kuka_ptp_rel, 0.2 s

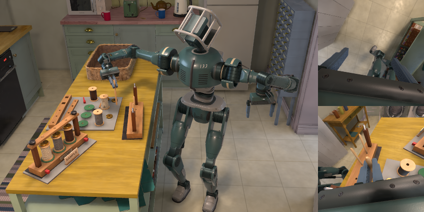R joints 104 113 -93 109 -42 70 -63, 350 -420 224, 50 69 -52, 81 -58 0, 9. L joints 114 97 -87 120 -79 115 -125, 289 441 219, 0 1 -100, 48 -87 -1, 110. Torso joints 409. Base. Camera 1825 693 1179, -75 -41 -52, -47 88 -3

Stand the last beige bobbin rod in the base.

R: PTP_REL {A1 0.07, A2 -0.05, A3 -0.27, A4 1.56, A5 2.53, A6 4.76, A7 -4.11}
R: GRIP(0.4)
L: PTP_REL {A1 0.02, A2 -0.06, A3 0.02, A4 -0.05, A5 0.03, A6 0.05, A7 0.02}
